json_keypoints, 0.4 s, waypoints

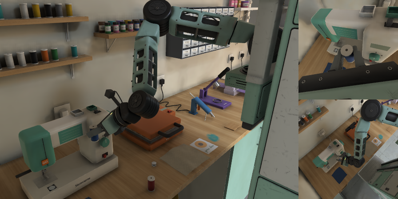R 575 358 243, 73 40 -56, 49 -87 0, 26. Camera -59 716 653, 65 -65 -38, -71 -71 0
{"arm": {"points": [487.4, 310.0, 309.5, 563.5, 378.4, 242.9, 585.8, 338.4, 242.9]}}

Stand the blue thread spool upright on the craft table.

{"arm": {"points": [464.0, 311.4, 152.3, 536.1, 383.3, 85.9, 558.0, 350.7, 86.0]}}
